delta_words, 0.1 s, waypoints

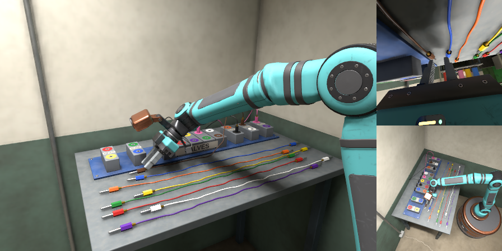R -145 412 788, -66 68 -31, 42 0 -91, 24. Base. Camera 452, 0 32 95, 100 0 0

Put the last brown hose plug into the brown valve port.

R left 12 up 8 away 18 ccw 5 B500500500
